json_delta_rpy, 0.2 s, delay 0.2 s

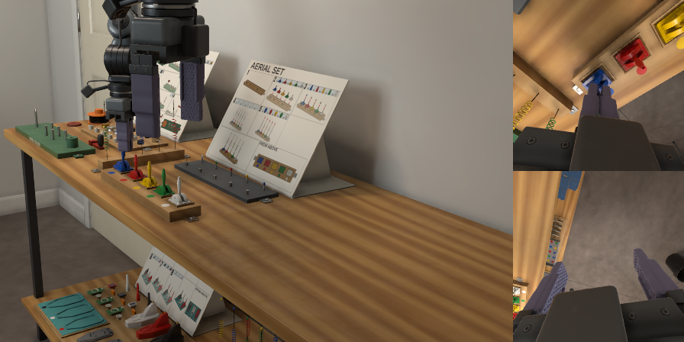R 523 -226 1100, 0 0 -100, 0 -100 0, 94. L 30 379 869, 0 0 -100, 15 -99 0, 6. Base. Camera 928 -904 1268, -38 88 -29, 92 40 2

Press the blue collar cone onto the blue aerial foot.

{"left": {"grip": 0.00}}
